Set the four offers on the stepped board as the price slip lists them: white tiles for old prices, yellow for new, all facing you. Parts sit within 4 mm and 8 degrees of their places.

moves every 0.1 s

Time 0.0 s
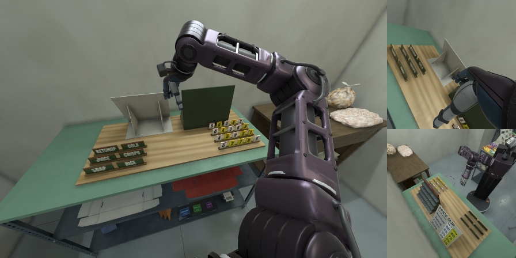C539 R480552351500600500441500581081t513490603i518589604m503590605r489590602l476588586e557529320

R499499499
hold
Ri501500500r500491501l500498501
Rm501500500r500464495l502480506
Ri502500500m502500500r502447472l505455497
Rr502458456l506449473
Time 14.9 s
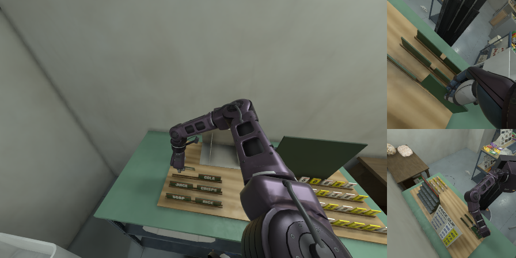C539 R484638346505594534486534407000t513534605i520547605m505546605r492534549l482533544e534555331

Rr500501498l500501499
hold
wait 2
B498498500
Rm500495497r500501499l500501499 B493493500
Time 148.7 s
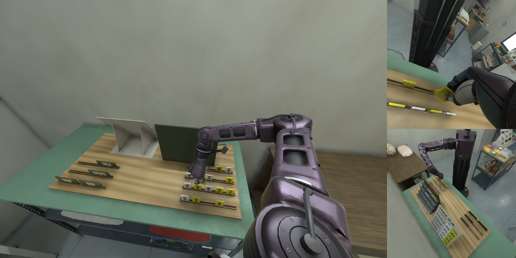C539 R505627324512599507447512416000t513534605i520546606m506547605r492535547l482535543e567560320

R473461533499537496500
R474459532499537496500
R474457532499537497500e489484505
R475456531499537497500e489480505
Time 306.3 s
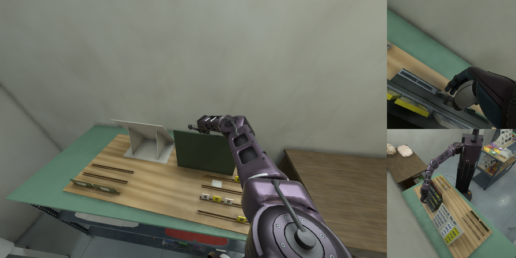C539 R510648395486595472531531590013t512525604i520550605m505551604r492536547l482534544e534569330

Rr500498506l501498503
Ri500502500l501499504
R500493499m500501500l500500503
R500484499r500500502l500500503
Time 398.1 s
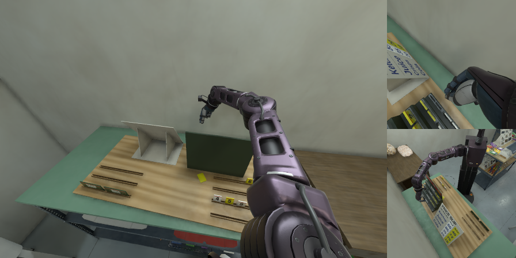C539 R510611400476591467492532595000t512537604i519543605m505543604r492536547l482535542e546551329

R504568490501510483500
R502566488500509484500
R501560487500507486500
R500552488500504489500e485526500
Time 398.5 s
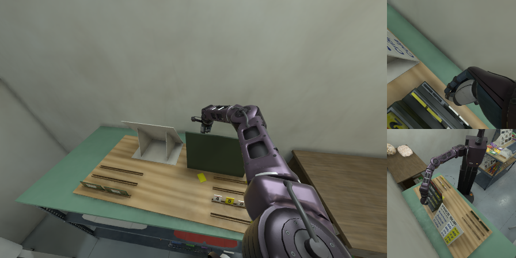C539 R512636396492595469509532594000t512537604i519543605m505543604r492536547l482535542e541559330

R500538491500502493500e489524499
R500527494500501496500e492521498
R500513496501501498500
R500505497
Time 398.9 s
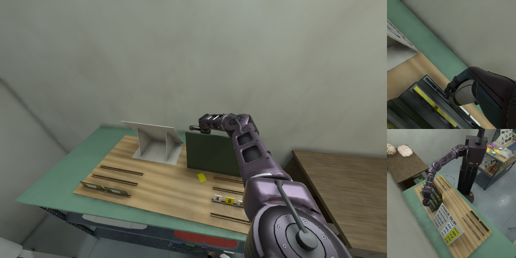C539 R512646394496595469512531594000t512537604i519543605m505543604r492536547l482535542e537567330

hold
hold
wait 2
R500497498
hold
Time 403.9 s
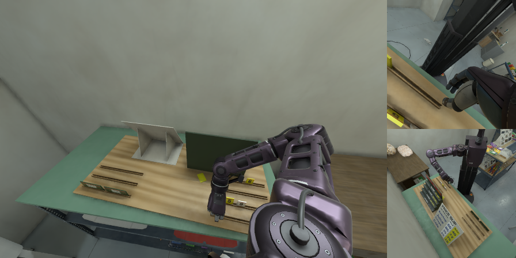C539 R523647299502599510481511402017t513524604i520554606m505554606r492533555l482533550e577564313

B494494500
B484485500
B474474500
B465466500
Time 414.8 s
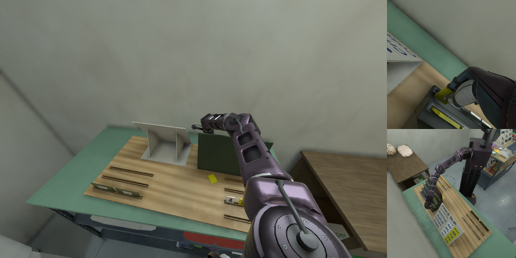C539 R517646395494595470524531592000t513532605i520544606m505544605r491536547l482535543e538567330

hold
hold
R500498497
hold
hold
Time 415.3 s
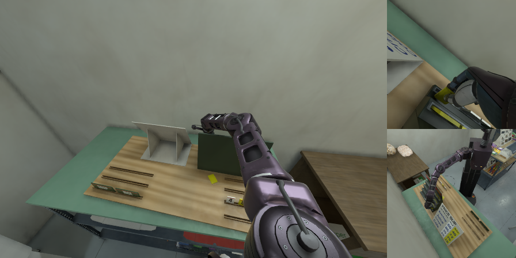C539 R517646394494595470524531592000t513532605i520544606m505544605r491536547l482535543e538566330

hold
R501499500
R501499502500500501500
R501499504500500502500
R501499504
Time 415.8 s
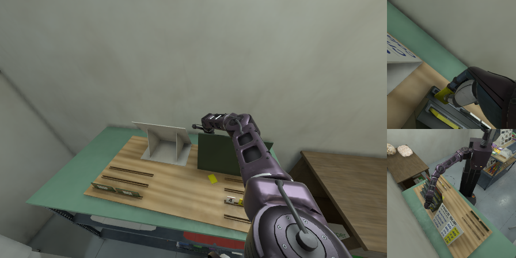C539 R517646396493595469523531592000t513532605i520544606m505544605r491536547l482535543e537567330

R501499505501499502500
R501499505t500510497
R501500504
R500500502501500501500
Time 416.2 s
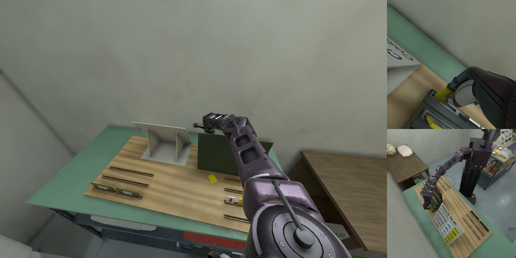C539 R518646398491595470522531592000t512532605i520544606m505544605r491536547l482535543e535570330

R500501499
R500502498
R500503498
R500504498
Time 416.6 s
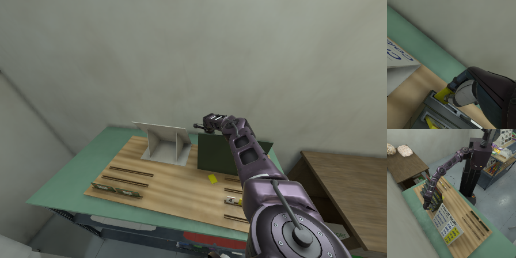C539 R518647398491595470522531593000t512532605i520544606m505544605r491536547l482535543e535571330

R500503498
R499501497
R499500495
R499500494
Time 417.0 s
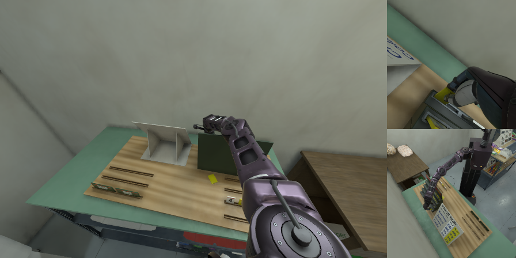C539 R518649398491595471522531593000t512532605i520544606m505544605r491536547l482535543e535571329

R499500493
R499500493
R499501494
R499502494
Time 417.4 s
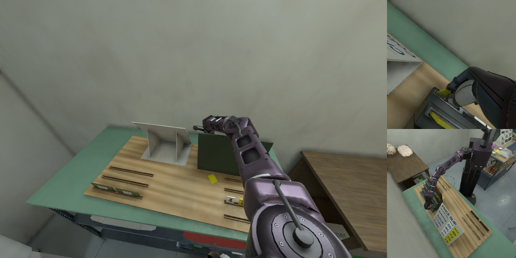C539 R517649396491595471522531593000t512531605i520544606m505544605r491536547l482535543e537570329

R499502495
R499501496
hold
hold
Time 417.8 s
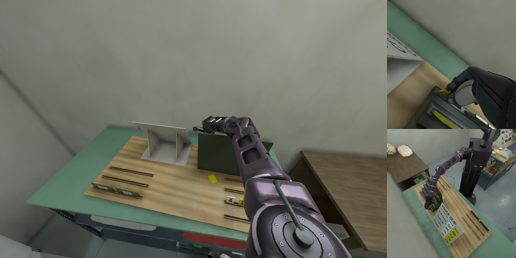C539 R517650395491595471522531593000t512531605i520544606m505544605r491536547l482535543e538570329

R500499497499500500500t501510496i499495498
Rt501505498i500498499m500498499
Rt500499500i500501500m500501500
Rt500498500i500503500m500503500
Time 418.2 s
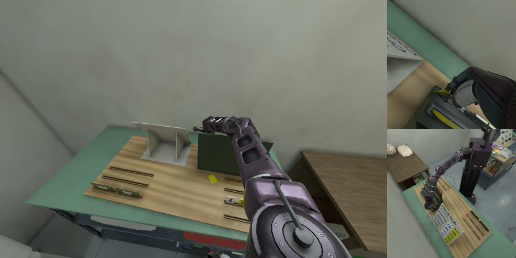C539 R517650395491595470522531592001t513530605i520544605m505544605r491536547l482535543e538570329

Rt500496500i500504500m500505500
Rt500493499i501511500m500508500r500500501l500499502
Rt500496500i500508500r500499503
Rr500497504l501498504
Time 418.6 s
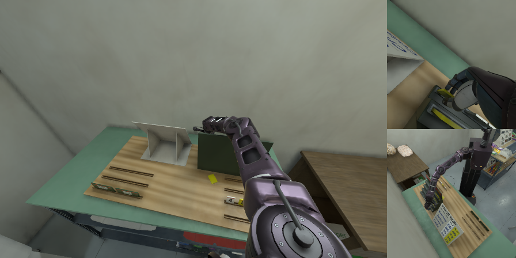C539 R517650395491595470522532592016t512524604i521553606m505552605r492535548l481535544e538570329

Rt500501500r500499505l500499502
R500493499l501498503
R500484499501500500500r500500502
R501471499r500500502l501499502
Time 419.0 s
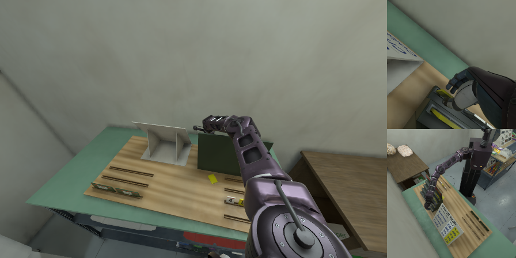C539 R517649395491595470522531592016t512525605i520554605m505554605r492534553l482533547e539568329

R503459499500501502500
R504447499499502504500r500500502l500500501
R505439498499501505500
R504433496499500505500e525467492
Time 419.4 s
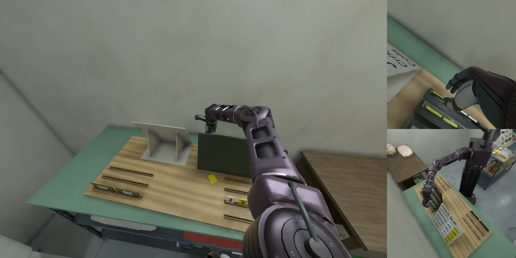C539 R518629395486594470522532592016t512525604i520554605m505554605r492534555l482532549e548558328

R503432493499498505500l500501501e524468490
R497434487500494504500e523471489
R490436480502489502500
R479445471504483498500
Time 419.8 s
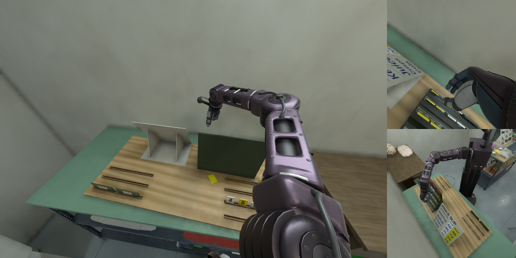C539 R518603391484594470514532594016t512525604i520554605m505554605r492534556l482533550e557546324

R468458461507476495500
R459474453509472494500
R455490449511472495500t500499500m501501500e509493494
R454504448509475497500
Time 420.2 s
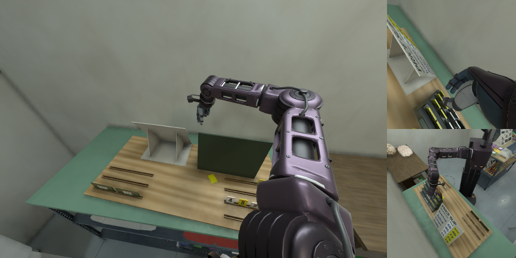C539 R504592376499598479483520597016t512525604i520554605m505554605r492534556l482533550e563542321

R455516448507479500500m500501500
R461528452502488505500
R469539456497498510500
R485548460494509512500
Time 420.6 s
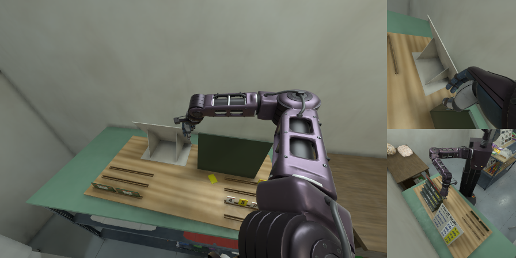C539 R490601357498599484466514593018t512524605i520554605m505555605r492534556l482533550e563544322

R504553464494518512500
R521553468498522509500
R534550471502522505500
R542545472505520500500
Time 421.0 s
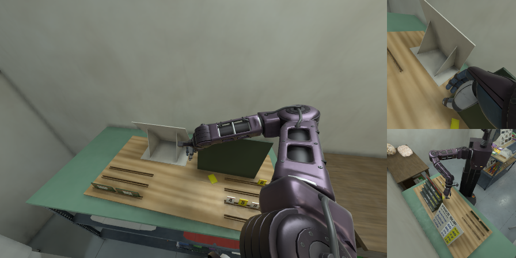C539 R495622345482597484489514598018t512524605i520554605m505555605r492534556l482533550e569554319

R546542473507519495500
R547539475508517492500
R547538477509516489500
R540531482507513490500
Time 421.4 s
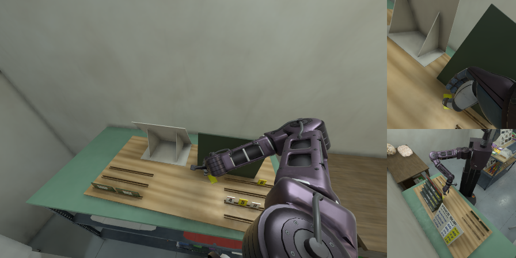C539 R514638336488599498514503599018t512524605i520554605m505555605r492534556l482533550e575561315

R528522487505509492500
R518516492503506494500
R514515492502505495500e489501508
R514514493501504496500e483492513
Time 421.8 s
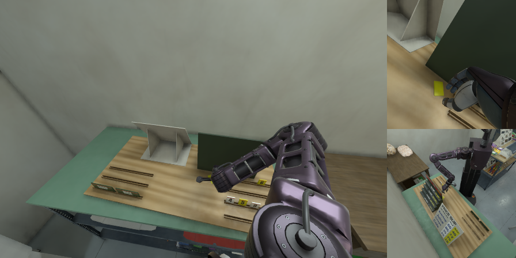C539 R523646332497600504524497597018t512524605i520554605m505555605r492534556l482533550e573564316

R512510496501503496500
R507505498
R502502498500501499500
R500500499
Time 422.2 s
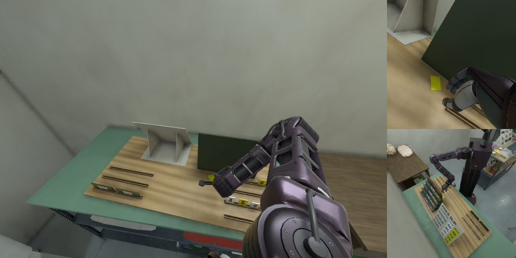C539 R527649331500600505527495596018t512524605i520554605m505555605r492534556l482533550e570562318

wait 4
R499500500
hold
hold
hold
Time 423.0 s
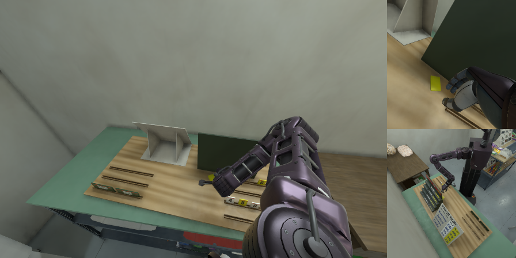C539 R527649331500600505527495596018t512524605i520554605m505555605r492534556l482533550e570562318

B501503496
B504510486
R498500499 B509520474
B513528463
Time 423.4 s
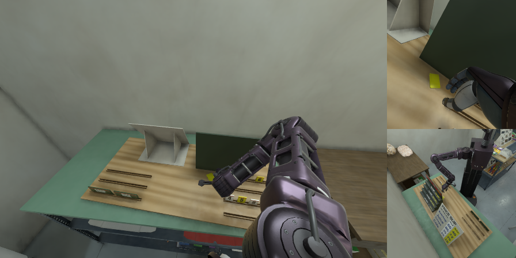C539 R526649331500600505527495596018t512524605i520554605m505555605r492534556l482533550e568562319

B517536453
B520542444
B523548436
B525552430
